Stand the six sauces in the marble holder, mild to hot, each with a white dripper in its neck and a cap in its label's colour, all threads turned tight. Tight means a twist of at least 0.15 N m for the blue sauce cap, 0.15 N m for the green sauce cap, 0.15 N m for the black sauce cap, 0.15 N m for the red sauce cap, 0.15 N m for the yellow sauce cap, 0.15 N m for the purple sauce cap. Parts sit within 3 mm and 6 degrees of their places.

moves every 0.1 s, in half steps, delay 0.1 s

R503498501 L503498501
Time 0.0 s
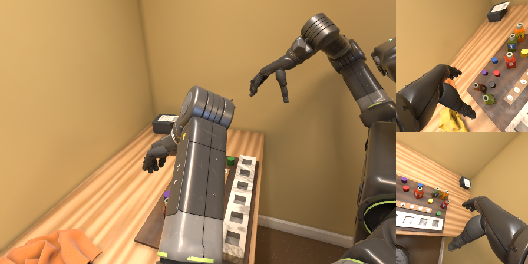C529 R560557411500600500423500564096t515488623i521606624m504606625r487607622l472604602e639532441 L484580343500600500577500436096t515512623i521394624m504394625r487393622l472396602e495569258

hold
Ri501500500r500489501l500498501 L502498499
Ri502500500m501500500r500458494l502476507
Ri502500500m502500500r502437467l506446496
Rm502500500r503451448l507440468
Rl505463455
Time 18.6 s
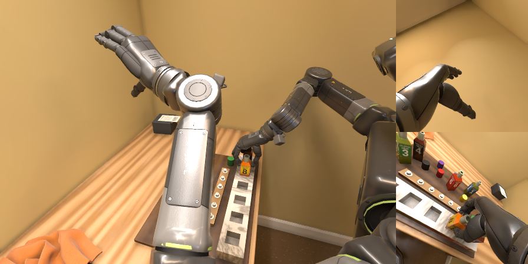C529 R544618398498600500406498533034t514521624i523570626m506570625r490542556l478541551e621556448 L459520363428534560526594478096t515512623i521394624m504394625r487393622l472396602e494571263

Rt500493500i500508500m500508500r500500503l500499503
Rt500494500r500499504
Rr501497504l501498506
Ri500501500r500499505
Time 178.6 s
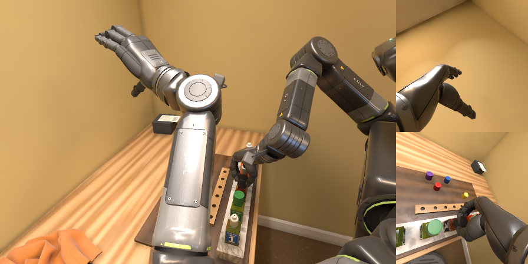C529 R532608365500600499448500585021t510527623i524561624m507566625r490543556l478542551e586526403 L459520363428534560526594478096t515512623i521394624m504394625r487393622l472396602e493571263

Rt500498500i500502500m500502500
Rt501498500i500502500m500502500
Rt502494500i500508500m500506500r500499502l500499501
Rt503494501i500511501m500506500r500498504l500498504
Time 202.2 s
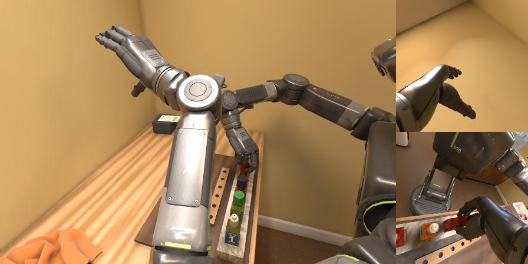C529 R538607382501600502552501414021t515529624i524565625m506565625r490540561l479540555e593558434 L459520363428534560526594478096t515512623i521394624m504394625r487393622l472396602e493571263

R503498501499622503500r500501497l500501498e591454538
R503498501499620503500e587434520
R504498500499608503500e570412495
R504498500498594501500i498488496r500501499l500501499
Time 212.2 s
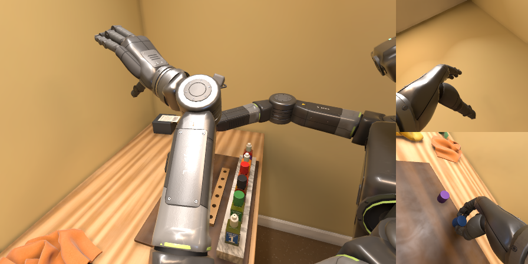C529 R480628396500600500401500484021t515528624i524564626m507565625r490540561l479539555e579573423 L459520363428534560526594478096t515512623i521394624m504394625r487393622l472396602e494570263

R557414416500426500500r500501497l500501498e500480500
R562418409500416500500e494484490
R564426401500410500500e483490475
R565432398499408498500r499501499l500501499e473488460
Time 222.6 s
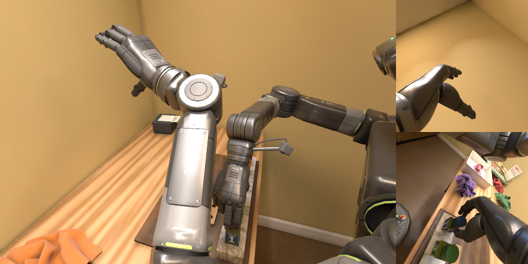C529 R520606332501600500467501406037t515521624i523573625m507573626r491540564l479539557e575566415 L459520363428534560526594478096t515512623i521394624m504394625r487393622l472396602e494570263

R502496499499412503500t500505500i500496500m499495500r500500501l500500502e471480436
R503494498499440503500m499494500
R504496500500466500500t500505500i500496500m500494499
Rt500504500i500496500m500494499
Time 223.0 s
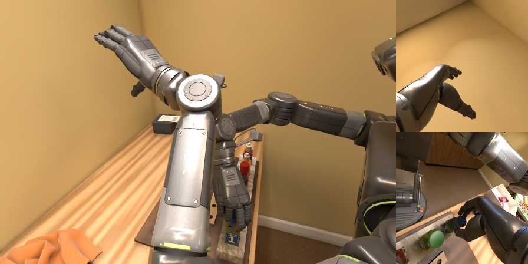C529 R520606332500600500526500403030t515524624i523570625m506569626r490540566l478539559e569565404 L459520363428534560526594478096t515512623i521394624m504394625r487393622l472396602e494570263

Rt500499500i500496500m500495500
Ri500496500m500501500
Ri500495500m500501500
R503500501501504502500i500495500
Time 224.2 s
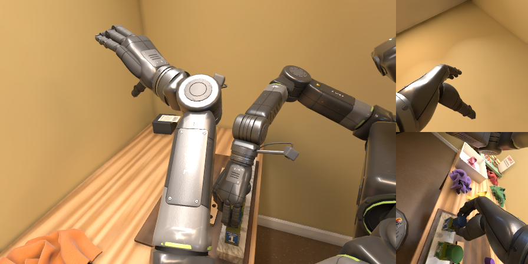C529 R520607332501600500441501419022t515527624i524564625m506565625r490540562l479540555e580544413 L459520363428534560526594478096t515512623i521394624m504394625r487393622l472396602e493570263

R504498500500570500500t501507498i499496499m500497499l500500498e509454464
R503496501500572500500t502508499m499496499r500501497l500501498e498474466
R502498499500576500500t502509498i499495499m499495498e484500470
R502498499500592500500t502511498i499494499m500494498l500501499e466526467
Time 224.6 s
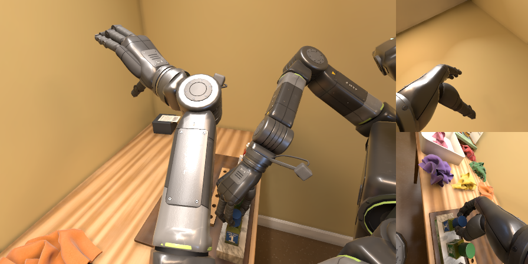C529 R520607332501600500409501458023t515527624i524564625m506565625r491540558l479540553e583532406 L459520363428534560526594478096t515512623i521394624m504394625r487393622l472396602e493570263

R502498499500600500500t502511497i499494498r499501499l500501499e451548462
R503498498499588503500r499501499e452552459
R503498498501564502500t501508498i499496498m500496498e461546463
R504498500500532500500t500502500i500499500m500499500r501500500
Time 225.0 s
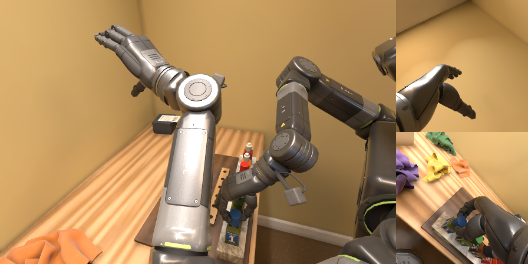C529 R520607332500600499402500521022t515527624i524564625m507565625r490542557l478541551e575539399 L459520363428534560526594478096t515512623i521394624m504394625r487393622l472396602e493570263

R503498501499498498500t500499500i500501500m500501500r501499501l500499501
R504498502502448499500t500499500i500501500m500501500
R504498502502408499500t500498500i500502500m500502500
R504498502500394500500t500498500i500503500m500503500
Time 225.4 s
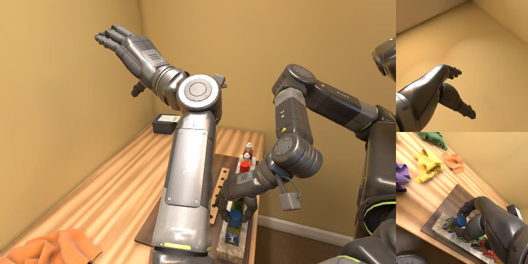C529 R520607332500600500402500521025t515525624i524565625m507566625r491541558l478541552e574544400 L459520363428534560526594478096t515512623i521394624m504394625r487393622l472396602e493570264

R503498501498398501500t500494500i500508500m500506500r500500501l501500501e519550570
R503498501498404501500t500496500i500506500r499500503l500500502
R502496499498408501500t500498500r499499503l501499505
R502496499498410501500
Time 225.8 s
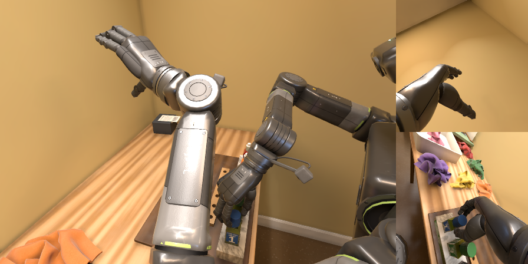C529 R520607332500600500413501450036t515520624i524572625m507572625r491541559l479540553e578554415 L459520363428534560526594478096t515512623i521394624m504394625r487393622l472396602e493571264

R501498502500410500500r500500502l500499504
R501498502500410500500r500500502l500500502
R502498499500406500500r500500502l500500502
R503500501500398500500r500500502e464528440
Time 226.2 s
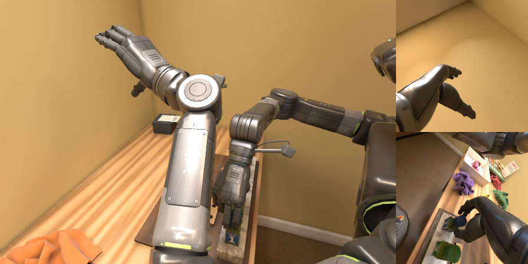C529 R520607332501600500461501408037t515520624i524573625m507573625r490540562l478539558e575568416 L459520363428534560526594478096t515512623i521394624m504394625r487393622l472396602e493571263

R503500501500400500500t500503500i500497500m500496500r500500503e468484431
R502496499498430501500t500505500i500495500m500495500e479464445
R503496498498460501500t500505500m500495500e487472463
R504498502500484500500t500504500i500495500m500495500
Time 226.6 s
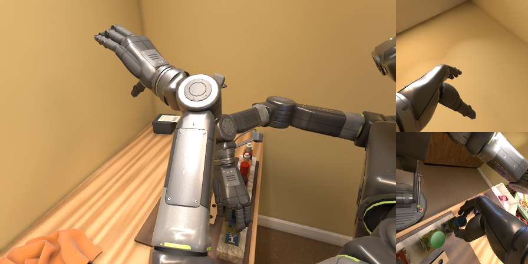C529 R520607332501600500524500403031t515523624i524570625m507569625r490540566l479539559e569568404 L459520363428534560526594478096t515512623i521394624m504394625r487393622l472396602e494570263

Rt500499500i500495500m500495500
Ri500495500m500498500
R502498499501500502500i500495500m500500499
Ri500495500m500501500
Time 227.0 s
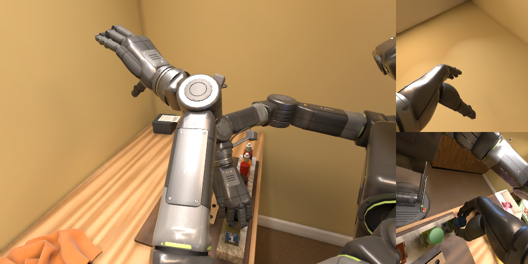C529 R520607332501600500531499405026t515524624i524564625m507565626r490540566l479539559e568567402 L459520363428534560526594478096t515512623i521394624m504394625r487393622l472396602e494570263

Rt501505499i499499499m500497499
Rt501510498i499498499m500495499r500501498l500500498
R503498501500514500500t501509499r500500497l501500497
R503498501500554500500t501508499i499496499r500500497e522482545
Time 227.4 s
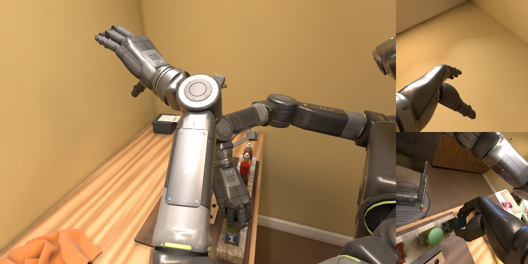C529 R520607332500600500531500405024t515525624i524563625m507564625r490540565l478539559e568566402 L459520363428534560526594478096t515512623i521394624m504394625r487393622l472396602e494570263

R504498502500590500500m499495498r500500497l501501498
R505498504498602501500t501509498i499495498r500500497l501500498e546436561
R505498501498598501500t501510497i499494498m499494498r500500497l500500498
R503498498498588501500t501512497m500494498r500500497l500500498
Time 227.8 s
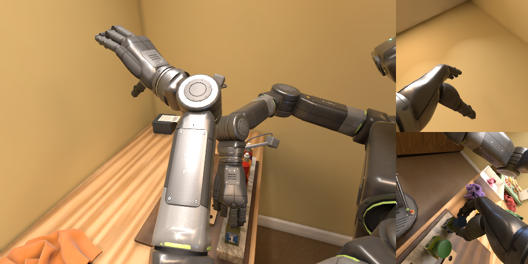C529 R520607332501600500479500402023t515525624i524563625m506564625r490540561l479540556e575559413 L459520363428534560526594478096t515512623i521394624m504394625r487393622l472396602e493570263

R503498498498580501500l500500498e533394478
R503498501500572500500r500501497l500501498e528400462
R504498502500572500500t501510498m500495498l500501498e519426458
R504498500500574500500t501511498m500494498e505458462
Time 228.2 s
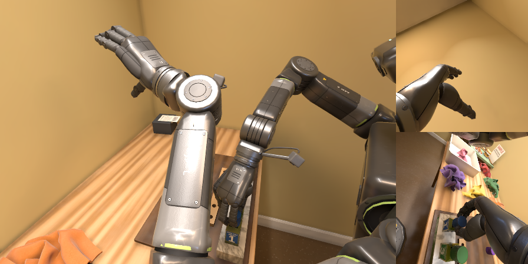C529 R520607332500600500428500430022t514526624i523563625m506564625r490540558l479540553e582538411 L459520363428534560527594478096t515512623i521394624m504394625r487393622l472396602e493571263

R503500498500574500500t501510498i499495499m500495498r499501499l500501499e491488470
R502500499500582500500t502512498i499494499m500494498e475512471
R502500499500598500500t502512497r500502499e457538463
R503498498500598500500e449554458
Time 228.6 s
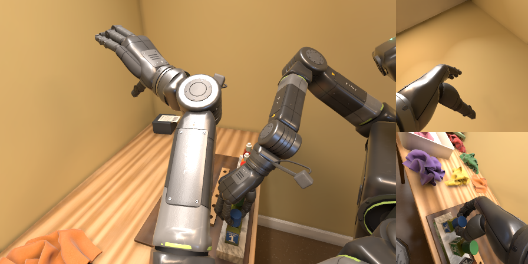C529 R520607332500600500403500477022t514526624i523563625m507564625r490541556l478541551e581534404 L459520363428534560526594478096t515512623i521394624m504394625r487393622l472396602e493570263

R504498500500582500500e455550457
R504498500500554500500t501506499i500497499m500497499
Rt500500501i500499500m500499500r500499500
R504498500502478499500t500499500i500501500m500501500
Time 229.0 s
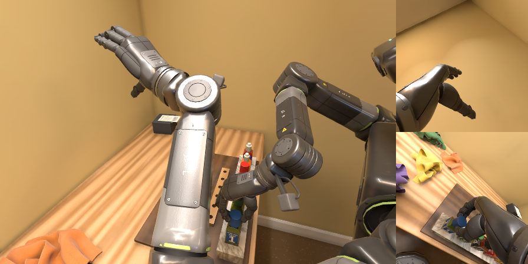C529 R520607332500600499406500533022t514526624i524563626m507564625r490543556l478542551e573542397 L459520363428534560527594478096t515512623i521394624m504394625r487393622l472396602e493571264

R503498501502426499500t500499500i500502500m500502500
R504500502500398500500t500498500i500503500m500503500
R502498503498396501500t500497500i500503500m500503500e521548581
R503498501500402500500t500495500i500508500m500506500r500498502l500500502
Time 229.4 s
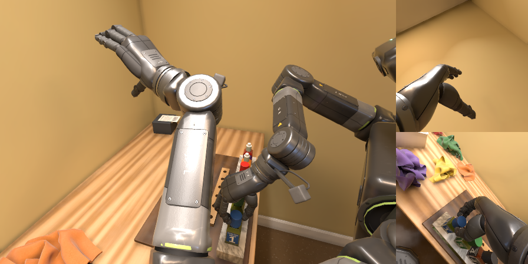C529 R520607332500600500400500493027t514523625i524566626m507566625r490542556l478542551e576546407 L459520363428534560526594478096t515512623i521394624m504394625r487393622l472396602e493571264

R502496499500408500500t500498500r500499506l500499503
R502496499498412501500t501500500i500504500r500500505l501498506
R501498502498414501500r500500503
R502498503498412501500r500500502l500500503
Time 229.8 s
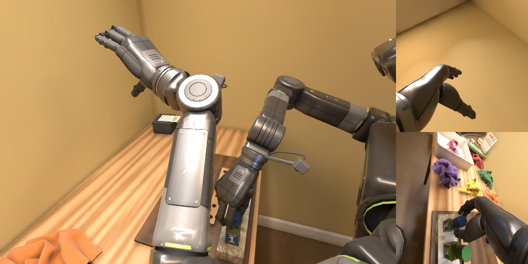C529 R520607332500600501427501432037t514520625i524573626m507572625r490541561l478540555e577557417 L459520363428534560526594478096t515512623i521394624m504394625r487393622l472396602e493571263

R501498502500408500500r500500502l500500502
R502498499500404500500
R503500498500398500500r500500502e463514436
R504500500500406500500t500506500i500493500m500495500r500499503l500499501e469474433
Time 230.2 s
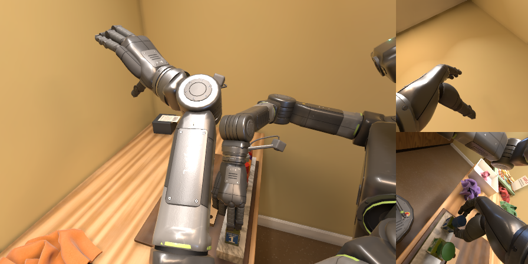C529 R520607332501600500482500402036t515521625i524573626m507572625r490541563l479540558e573571413 L459520363428534560526594478096t515512623i521394624m504394625r487393622l472396602e493571263

R503496501498438501500e482462450
R503496501498468501500t500506500i500493500m500495500
Rt500500499i500493500m500495500
Rt500499500i500493500m500495500
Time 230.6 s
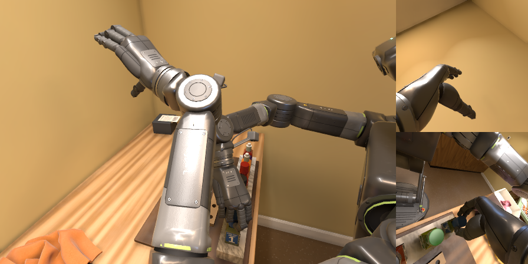C529 R520607332501600500530499405026t515526625i524566626m507568625r491540566l478539559e568567403 L459520363428534560526594478096t515512623i521394624m504394625r487393622l472396602e494570263

Rt500503499i500498499m500499499
Rt500510498i499498498m499499498r499501499l501501499
Rt501516496i499497498m499497498r500500497l501500497
R503498501t501515496i499494498m500495498r500500497l501500497
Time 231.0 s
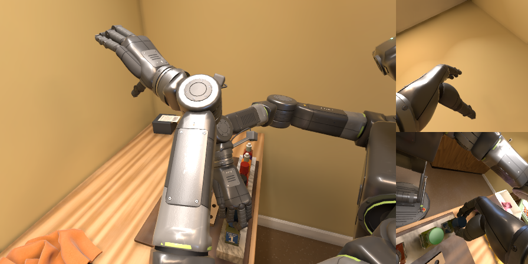C529 R520607332501600500531499405024t515525624i524563626m506566625r490540566l479539559e568567402 L459520363428534560526594478096t515512623i521394624m504394625r487393622l472396602e494570263

Rt501513497i499493498r500500497l501500497
Rm500494498r500500497l501500497
R503498501501532502500r500500497e514482527
R503498501503578501500r500500497l500500498
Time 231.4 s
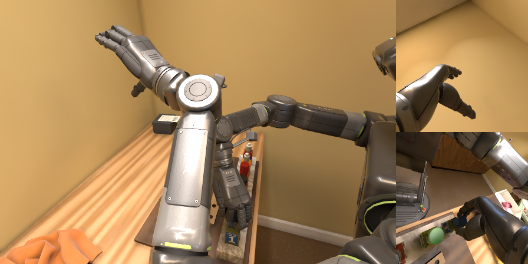C529 R520607332501600500531499405022t516528624i524564625m507566625r490540562l479539555e568567403 L459520363428534560526594478096t515512623i521394624m504394625r487393622l472396602e494570263

R504498502500602500500e545444566
R503498501498602501500r500501497l500501498
R503498501498596501500e543398516
R504498500498584501500
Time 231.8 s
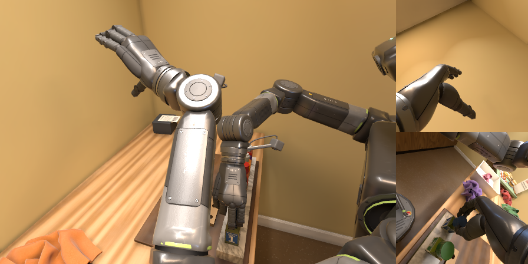C529 R520607332501600500470501405022t515528624i524563625m506566625r491540559l479539553e576556414 L460520363428534560526594478096t515512623i521394624m504394625r487393622l472396602e494570263

R504498500500576500500r499501499l500501499e529404471
R503498501500572500500e517434466
R503498501500572500500e506460468
R503500501500574500500r500501499l500501499e496480470
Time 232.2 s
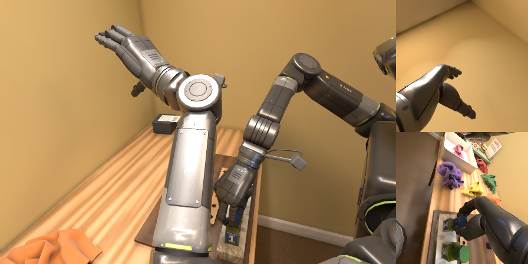C529 R520607332501600500423500436022t515528624i524563625m506566625r490541557l479541551e582537410 L459520363428534560526594478096t515512623i521394624m504394625r487393622l472396602e494570263

R502500499500578500500e482504474
R502500499500592500500e463530466
R502500499500600500500e449554458
R503498498501588502500e450558456
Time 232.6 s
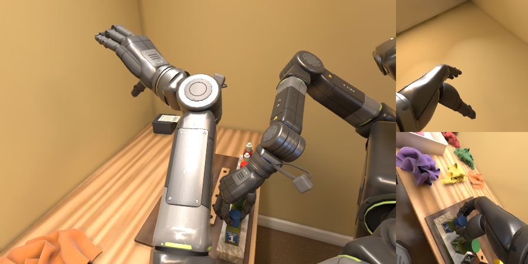C529 R520607332501600500401501488022t515528624i524563625m506566625r490542556l478542551e579536404 L459520363428534560526594478096t515512623i521394624m504394625r487393622l472396602e493570263

R504498500501564502500t501509498i499495499m500496499r500501500e461550463
R504498500500534500500t500503500i500499500m500499500
R503498501499498498500t500499500i500501500m500501500r500499500
R503498501502446499500t500499500i500501500m500501500r500499500
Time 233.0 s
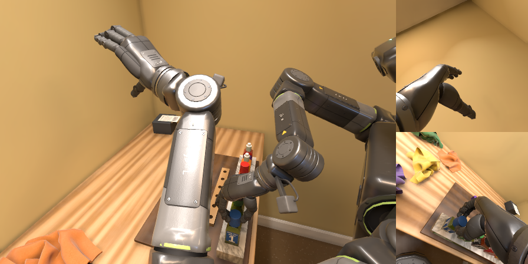C529 R520607332499600500406500535023t515527624i524564625m506566625r490542556l478542551e572546397 L459520363428534560527594478096t515512623i521394624m504394625r487393622l472396602e493571264

R504500502502406499500t500498500i500502500m500502500
R504498502500396500500t500498500i500503500m500503500e526538582
R502498503498398501500t500495500i500508500m500505500r500500502l500499501e526530566
R503498501498404501500i499507500l500498505
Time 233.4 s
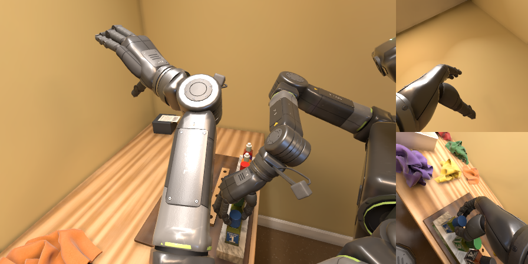C529 R520608332501600500401501483028t515525624i525567626m506569625r490541556l478542550e575551410 L459520363428534560526594478096t515512623i521394624m504394625r487393622l472396602e493570264

R502498499498410501500i499504500r500499506l500499504e508540533
R502496499498414501500t500499500r500499504l501498504
R500496500498414501500l501499504
R501498502499412498500r500500502l501499504
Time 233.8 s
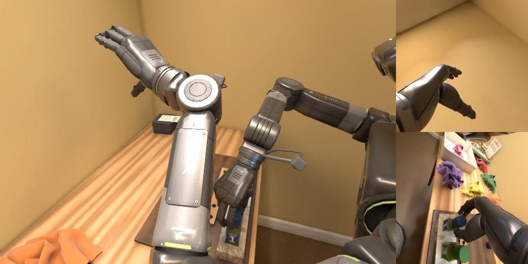C529 R520607332500600500432500426037t515521624i524573626m506573625r490540561l478540555e578559417 L459520363428534560526594478096t515512623i521394624m504394625r487393622l472396602e493570263

R503498501500408500500
R503498501500402500500r500500502e464544445
R503500498500398500500t500503500i500497500m500498500r500500503l500500501e465502430
R503498498498422501500t500505500i500494500m500495500e473474439
